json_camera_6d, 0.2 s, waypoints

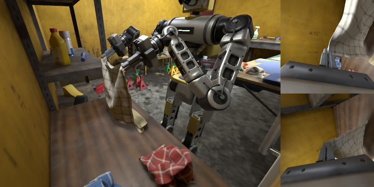R -186 -187 684, -70 68 -21, 44 65 62, 2. L -54 -102 500, -81 58 -10, 41 66 63, 2. Base. Camera 1269, -2 -89 -46
{"right": {"position": [-0.186, -0.187, 0.684], "rotation": [-0.558, -0.337, 0.758, 0.444, 0.651, 0.616], "gripper": 0.002}, "left": {"position": [-0.054, -0.102, 0.500], "rotation": [-0.432, -0.468, 0.771, 0.406, 0.663, 0.629], "gripper": 0.002}, "base": [0.000, 0.000, 0.000]}

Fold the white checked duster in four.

{"right": {"position": [-0.187, -0.187, 0.686], "rotation": [-0.552, -0.369, 0.748, 0.437, 0.636, 0.637], "gripper": 0.000}, "left": {"position": [-0.054, -0.096, 0.506], "rotation": [-0.431, -0.466, 0.773, 0.410, 0.662, 0.628], "gripper": 0.003}, "base": [0.000, 0.000, 0.000]}
